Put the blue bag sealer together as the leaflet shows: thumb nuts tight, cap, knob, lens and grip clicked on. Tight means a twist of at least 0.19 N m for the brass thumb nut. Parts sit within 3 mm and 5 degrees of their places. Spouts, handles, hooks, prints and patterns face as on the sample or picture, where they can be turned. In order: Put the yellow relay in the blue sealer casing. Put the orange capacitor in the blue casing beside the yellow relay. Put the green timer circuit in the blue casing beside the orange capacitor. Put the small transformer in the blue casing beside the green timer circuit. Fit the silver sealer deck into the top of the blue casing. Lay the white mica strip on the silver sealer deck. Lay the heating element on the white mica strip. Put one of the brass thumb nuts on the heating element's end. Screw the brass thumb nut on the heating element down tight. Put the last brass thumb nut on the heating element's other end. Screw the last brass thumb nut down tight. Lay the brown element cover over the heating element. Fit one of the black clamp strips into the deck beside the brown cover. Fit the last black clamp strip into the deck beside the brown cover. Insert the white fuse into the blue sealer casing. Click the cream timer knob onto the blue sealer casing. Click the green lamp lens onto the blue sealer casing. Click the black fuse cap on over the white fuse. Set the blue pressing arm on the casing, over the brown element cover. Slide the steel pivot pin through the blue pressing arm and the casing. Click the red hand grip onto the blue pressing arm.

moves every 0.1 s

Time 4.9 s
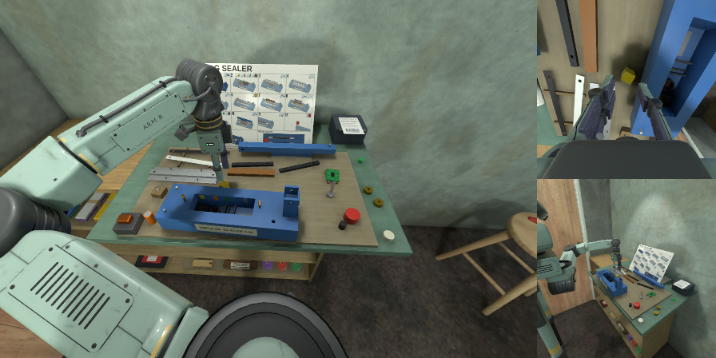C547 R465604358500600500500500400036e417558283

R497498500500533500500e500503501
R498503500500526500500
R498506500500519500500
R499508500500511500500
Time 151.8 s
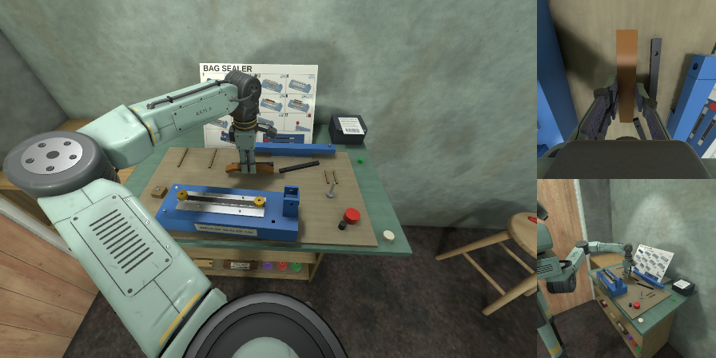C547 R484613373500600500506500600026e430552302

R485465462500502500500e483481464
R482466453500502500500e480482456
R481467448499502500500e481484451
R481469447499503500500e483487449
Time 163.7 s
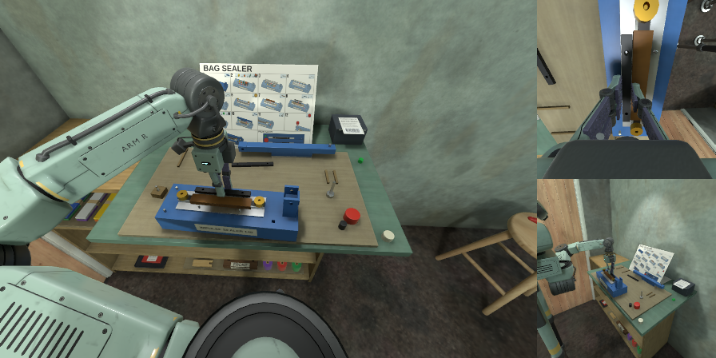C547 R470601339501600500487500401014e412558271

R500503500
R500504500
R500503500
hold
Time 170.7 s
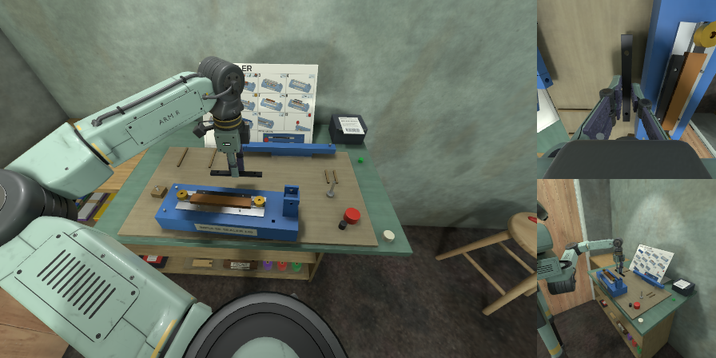C547 R476601354500600502493502400014e420555287

R484480446498503500500e483494454
R485487448499503500500e485500455
R486495452499503500500e489496453
R489505464499503500500e494491459
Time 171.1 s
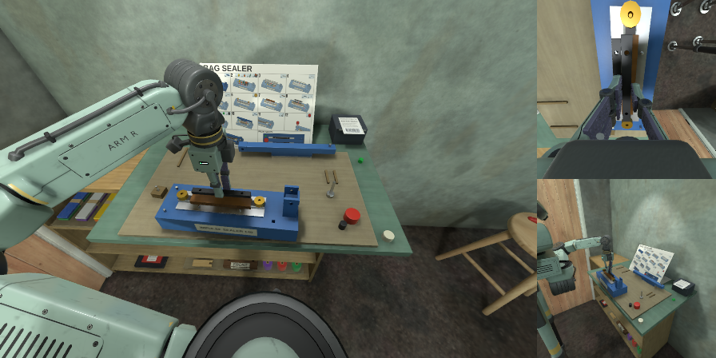C547 R469597332499600501489501401014e413554267

R494512478e497496474
R498512490e498503489
R499510497e498505496
hold
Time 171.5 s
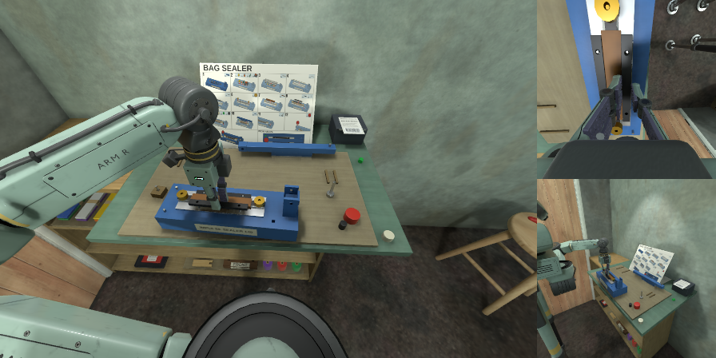C547 R468601328500600500488500401014e411554259

hold
R500500500
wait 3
R500501500
R500502500500501500500
R500503500
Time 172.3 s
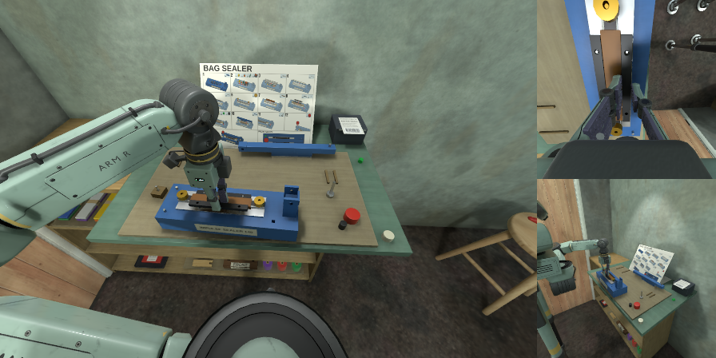C547 R468602329500600500487500401014e411554259

R500503500
R500502500
hold
hold
R500500500500500500510
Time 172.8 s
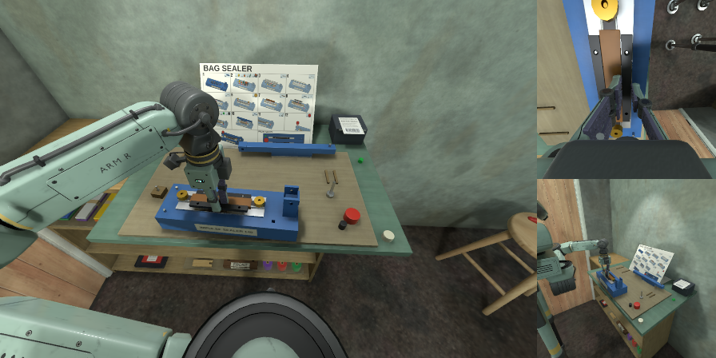C547 R468603329500600500487500401014e411555260

R500499500500500500506
R500497499
R500495497
R499496491
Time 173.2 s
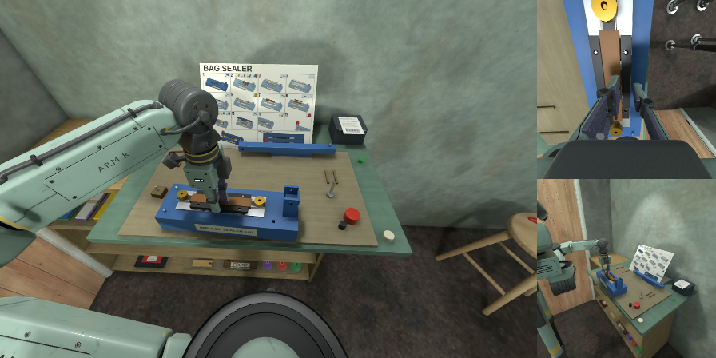C547 R468601328500600500487500401020e411554259

R498499487
R499501490
hold
R500500500
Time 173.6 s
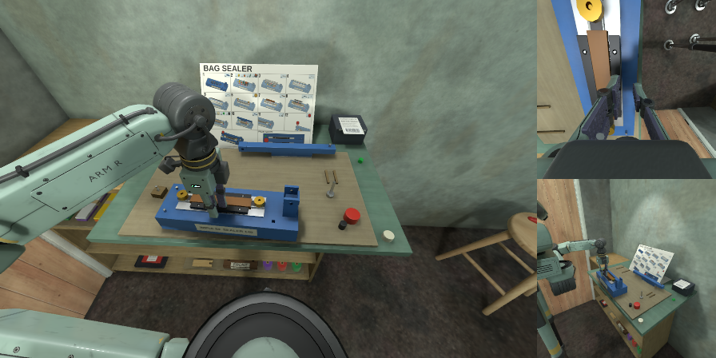C547 R468601324500600501487501401020e410555255

hold
hold
R500502500
R500504500
R500504500
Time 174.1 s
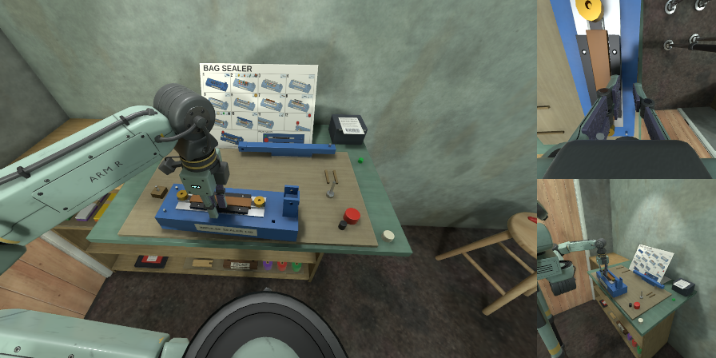C547 R468602324500600500487500401020e410556256

R500504500
R500505500e500499498
R500504500
R500502500
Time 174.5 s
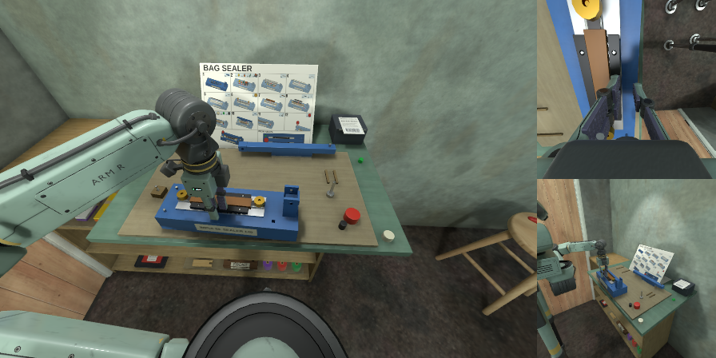C547 R468604324500600500487500401020e410556255

hold
hold
R498491501500499500500
R493482504500498500496
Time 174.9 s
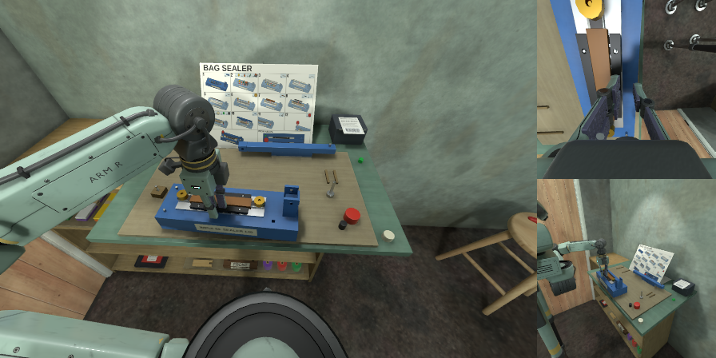C547 R467601325500600501488501401020e410555255

R477479514500496500500
R462482524500493500500e502493500
R450487530499490500500e501496503
R445494533500489500500e501499507
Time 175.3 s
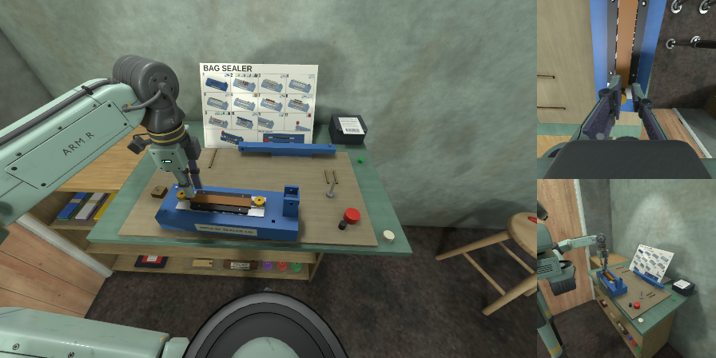C547 R450594335501600500500500400016e411553256

R442504535500489501500e500504511
R444512534500489501500e500506515
R447521532500489501500e499511516
R450526530501490501500e499514517
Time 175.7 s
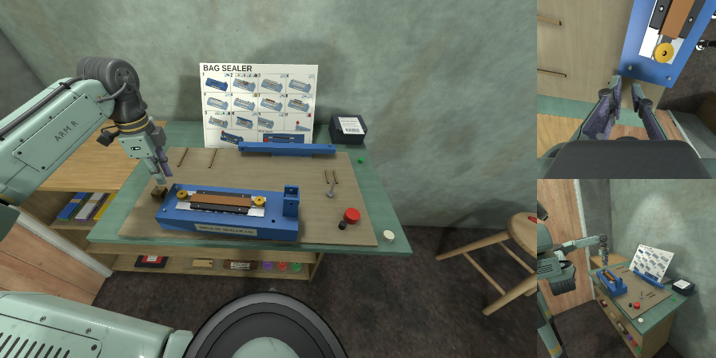C547 R426600350501600499516499401016e411556262

R463526522501493501500e499513513
R474524515501495501500
R487518509
R495512503
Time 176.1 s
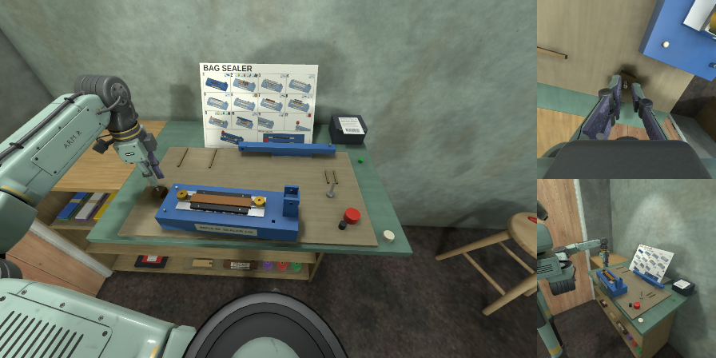C547 R417609356501600500522499402016e411561267

R499506501
hold
hold
R500500500
R500501500
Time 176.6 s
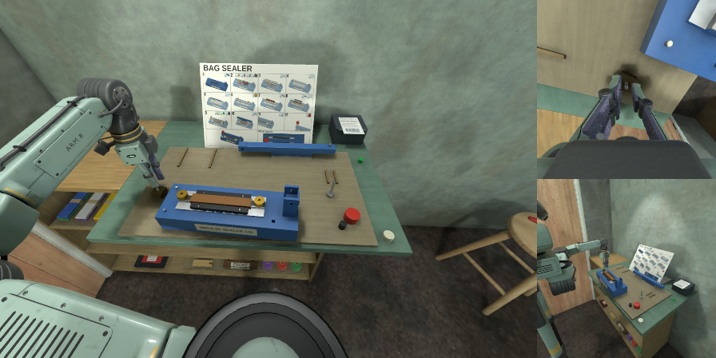C547 R417610356500600500522500402016e411562267

R500505500
R500509500500500501500
R500511500
R500511500
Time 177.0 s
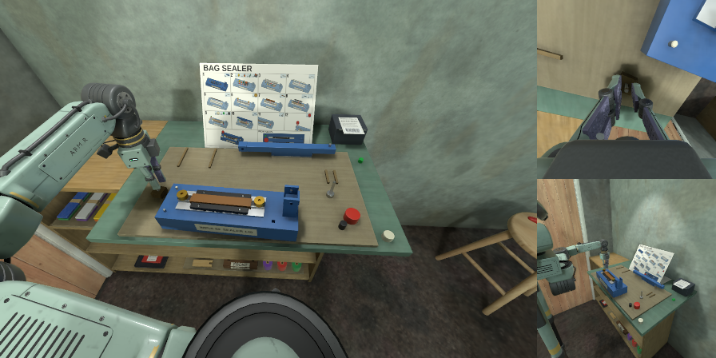C547 R417613356500600500522500402016e410564267

R500508500
R500505500
R500502500
hold
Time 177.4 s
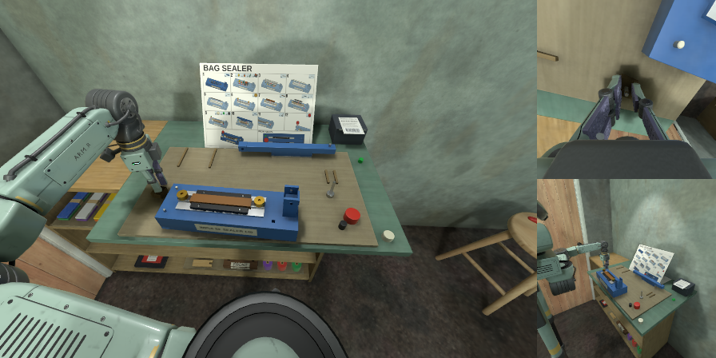C547 R417616356500600500522500402016e410565266

R500500500500500500490
hold
hold
hold
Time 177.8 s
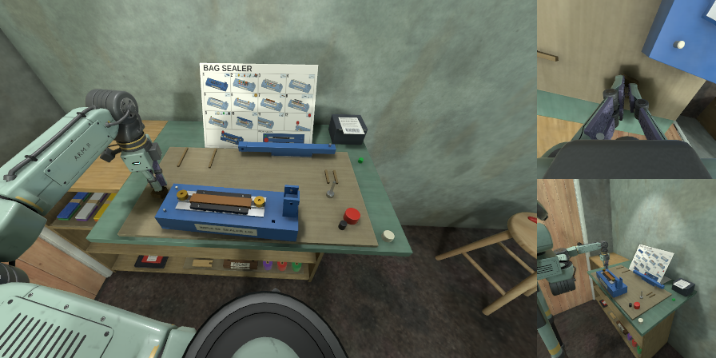C547 R417616356500600500521500402006e410565266

hold
hold
R500500500500500500497
hold
hold
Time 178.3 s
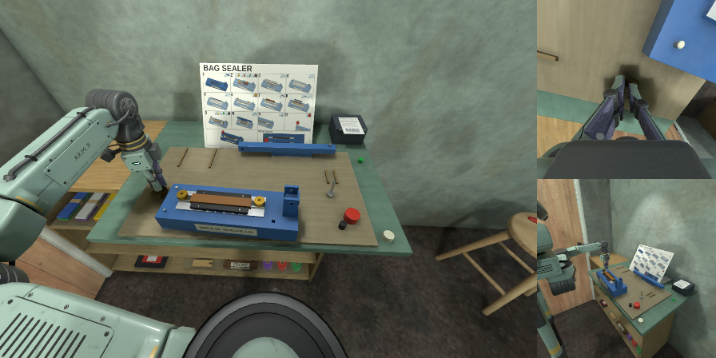C547 R417616356500600500521500402006e410565266

hold
hold
R500490500e501493499
R503477499500499500500e503484501
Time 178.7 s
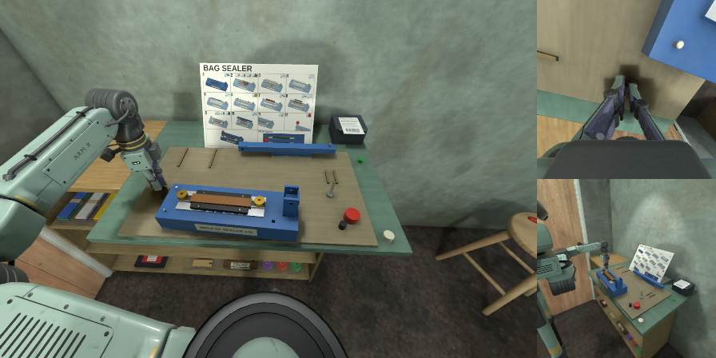C547 R417615356500600500522500402005e410564266

R514462494500496500500e504478498
R527454490500494500500e505475497
R539453486500491500500e506472494
R548458482500489500500e506474493
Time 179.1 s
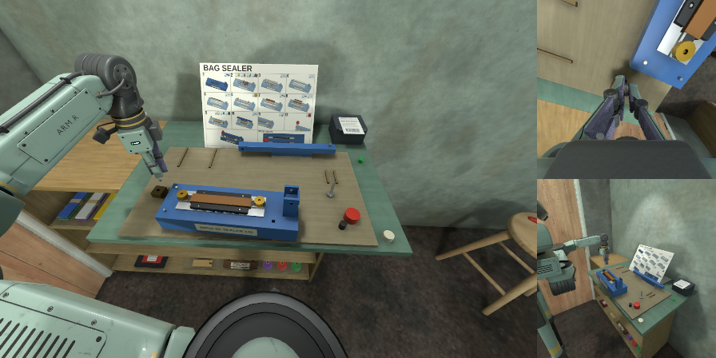C547 R427596352499600501530501405005e412553265

R553467479499488499500e507476493
R557475478499487499500e508477495
R561485477499485499500e508479496
R562495477500485499500e507482498
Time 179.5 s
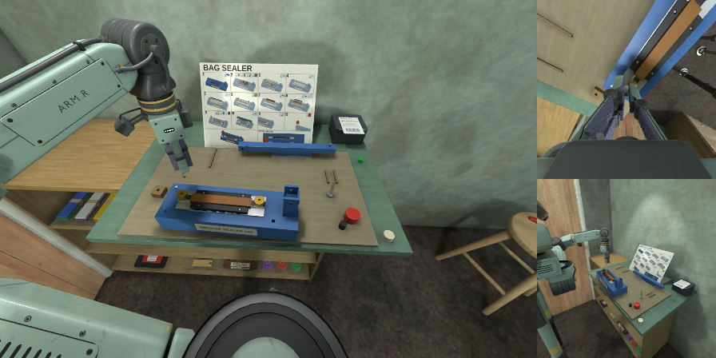C547 R452585342499600500548501412005e415543262

R562504477500486499500e503495507
R564508476499485499500e503498514
R564510476499485499500e502504522
R562511477500486499500e505503528
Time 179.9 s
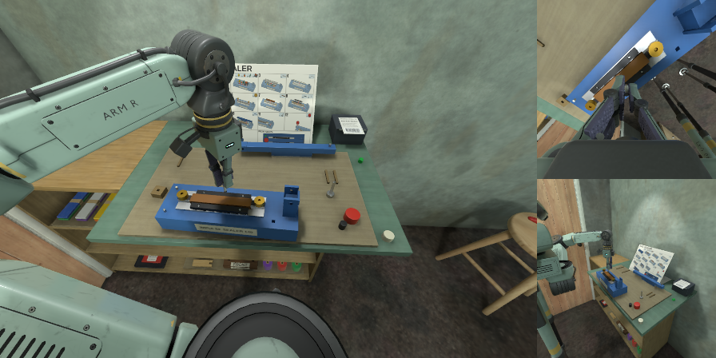C547 R479587331498600500566501425005e417541267

R559515478500486499500e506506533
R554518479499487499500e509508538
R540522485499491498500e506515533
R525525491500495498500e503513522
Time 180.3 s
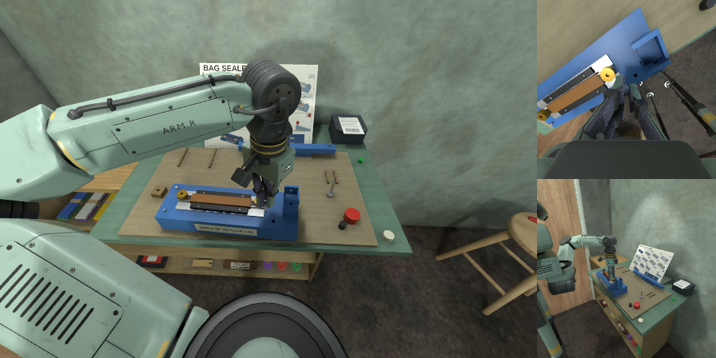C547 R500595322499600500578501438005e421543281

R511521496500497499500e501509511
R504512499e500504504
R501506500
hold
